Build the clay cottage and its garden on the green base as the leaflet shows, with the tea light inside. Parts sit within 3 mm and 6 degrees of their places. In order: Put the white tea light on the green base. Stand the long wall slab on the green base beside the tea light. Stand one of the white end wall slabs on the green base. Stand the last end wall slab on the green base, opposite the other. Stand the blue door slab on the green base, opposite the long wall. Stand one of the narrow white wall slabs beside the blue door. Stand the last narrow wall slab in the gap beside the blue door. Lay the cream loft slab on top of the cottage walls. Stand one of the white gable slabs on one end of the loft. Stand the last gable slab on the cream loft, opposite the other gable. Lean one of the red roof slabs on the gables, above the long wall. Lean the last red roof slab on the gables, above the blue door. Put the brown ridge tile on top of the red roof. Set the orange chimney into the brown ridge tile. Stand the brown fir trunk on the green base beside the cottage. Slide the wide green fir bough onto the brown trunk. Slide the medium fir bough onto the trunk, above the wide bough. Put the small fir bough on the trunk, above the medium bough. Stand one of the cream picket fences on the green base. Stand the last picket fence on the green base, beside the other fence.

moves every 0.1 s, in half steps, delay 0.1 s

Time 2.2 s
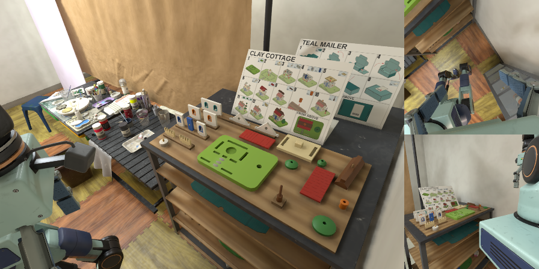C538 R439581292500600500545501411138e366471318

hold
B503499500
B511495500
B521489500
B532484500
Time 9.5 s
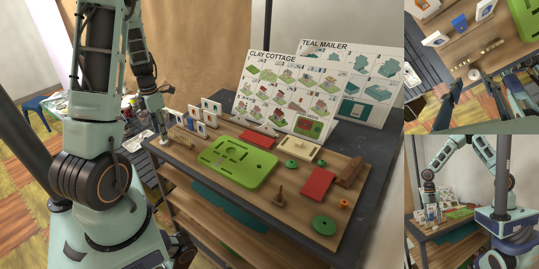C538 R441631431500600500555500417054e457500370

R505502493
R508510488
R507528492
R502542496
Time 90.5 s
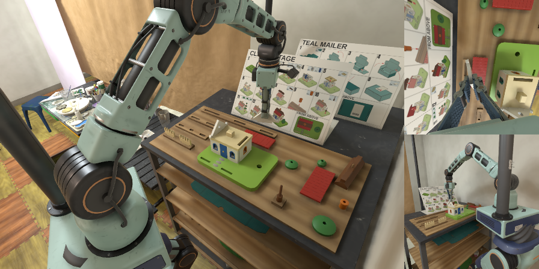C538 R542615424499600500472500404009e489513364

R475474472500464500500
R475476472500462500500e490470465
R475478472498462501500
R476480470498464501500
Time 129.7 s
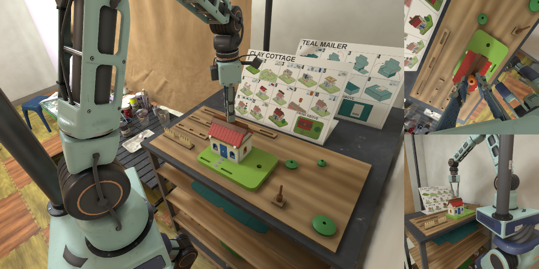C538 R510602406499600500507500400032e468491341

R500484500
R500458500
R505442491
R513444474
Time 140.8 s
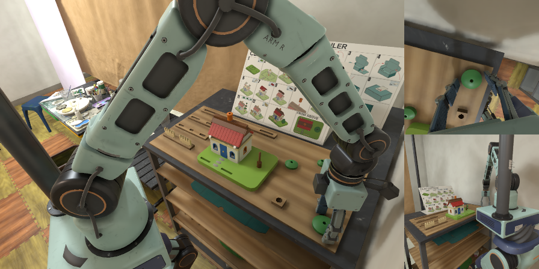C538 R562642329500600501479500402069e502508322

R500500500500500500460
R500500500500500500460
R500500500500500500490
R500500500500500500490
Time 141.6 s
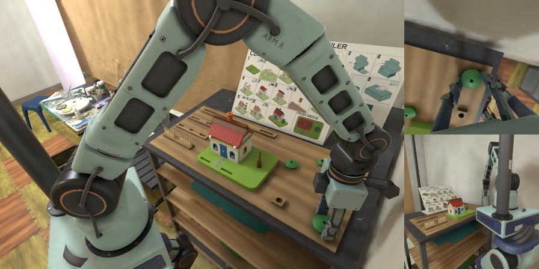C538 R562638329500600501479501402055e498505322

R470434552
R462444567
R458456575
R454466580
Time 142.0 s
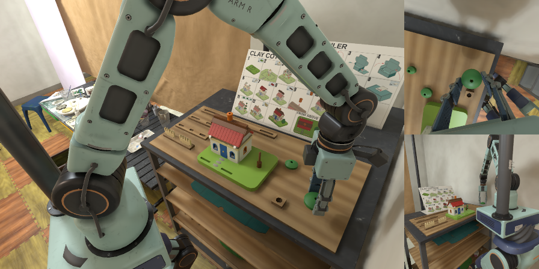C538 R555625341500600500479500402055e488498327

R453470585
R453474585
R454474583
R453474582
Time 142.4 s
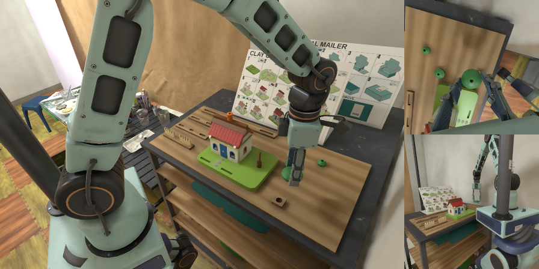C538 R543617362500600500479500402055e479494333

R453474582
R454482583
R459494577
R471516554e507506515
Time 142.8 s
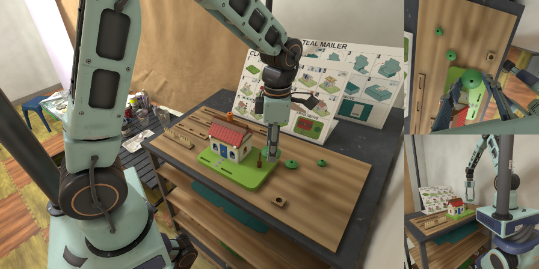C538 R533614379500600500479500402055e475493338

R483532529
R495524509
R498508504
R500500500
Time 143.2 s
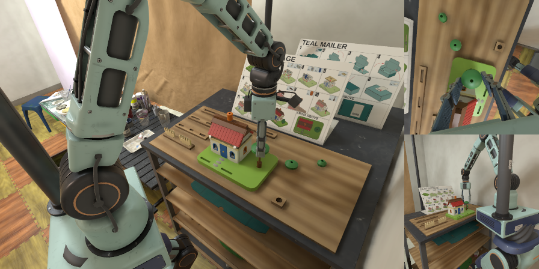C538 R531618383499600500479500402055e477494340

hold
hold
R500500500
R500504500
R500508500499500498500
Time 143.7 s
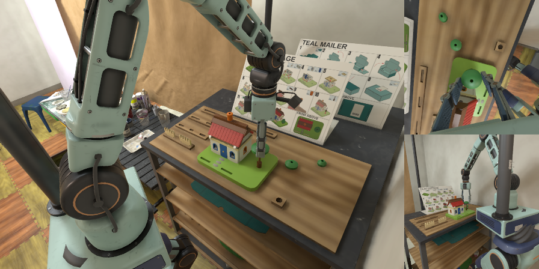C538 R531619383500600500479500402055e477494340

R500510500
R500510500
R500512500
R500522500
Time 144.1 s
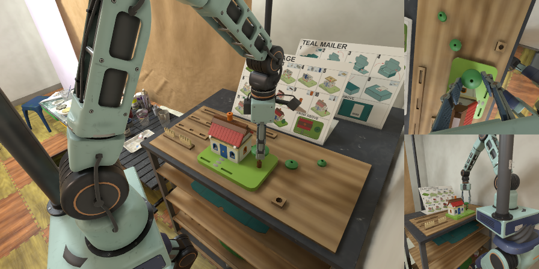C538 R531621383500600500479500402055e478495341

R500534500
R500538500
R500536500
R500530500
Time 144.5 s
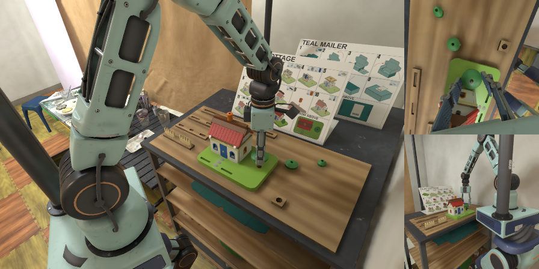C538 R531629383500600500479500402055e482498343

R500526500
R499516498
hold
hold
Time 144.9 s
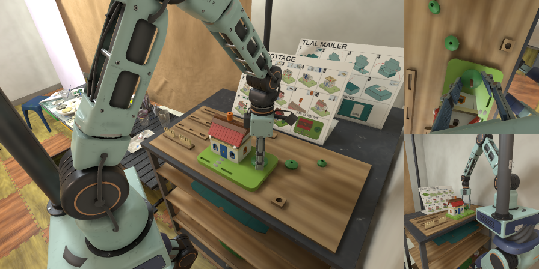C538 R531632383500600500479500402055e483499344

hold
R500500500500500500512
hold
hold
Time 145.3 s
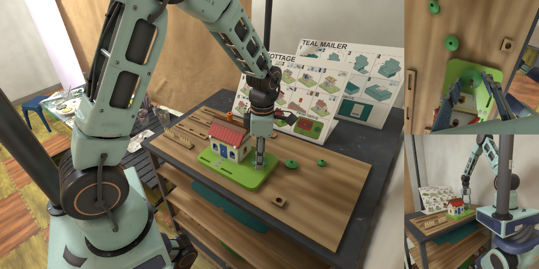C538 R531632383500600500479500402063e483499344

hold
R500496500
R501476502
R506456501
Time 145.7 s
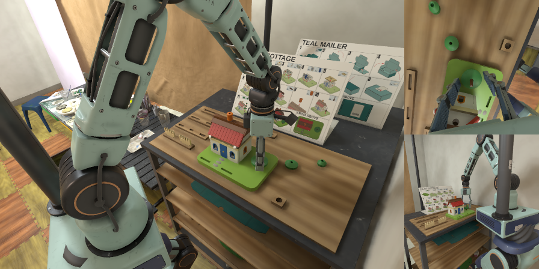C538 R531629383500600500479500402067e482498344

R527452501
R551466503501500502491
R573490505
R586512505
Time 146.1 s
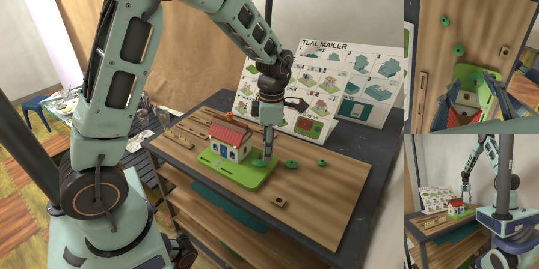C538 R541623384500600501479501402059e485499342

R589530505
R581540504
R554548503
R530548502
